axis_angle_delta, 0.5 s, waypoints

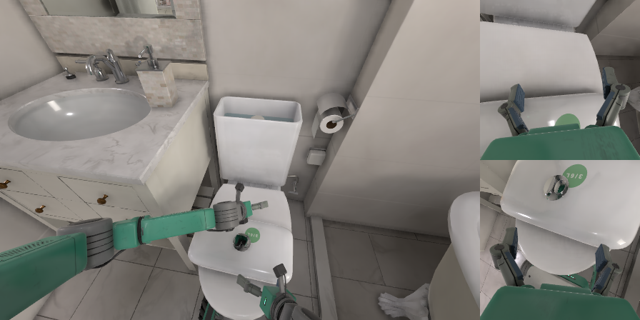R 271 -21 547, 53 44 -73, 15 -89 -42, 116. L 523 38 548, 62 -29 -73, 7 -90 42, 116. Base. Camera 122 13 1219, 69 12 -71, 17 -99 0

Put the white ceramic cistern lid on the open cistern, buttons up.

right position: 5.6 -4.6 0.4; rotation: 0.44 -0.89 0.13 8.1
left position: -7.6 8.8 0.4; rotation: -0.27 -0.64 -0.72 11.8
base: 0.0 0.0 0.0
